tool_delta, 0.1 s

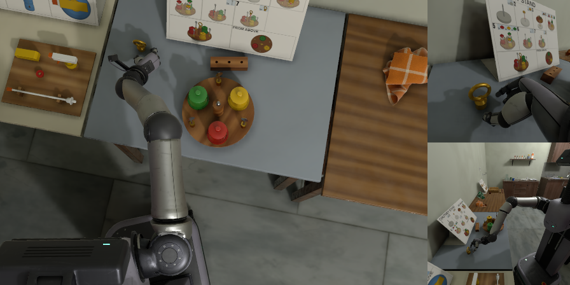R -228 1386 570, -31 75 59, 89 1 46, 25, tips 13 13 105, 13 65 106, 5 36 62, -8 34 55. Base. Camera 1411, 0 98 20, 100 0 0

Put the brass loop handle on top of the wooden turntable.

R497500503500500500499t500500500i500500500m500500500r500500500 B500500500
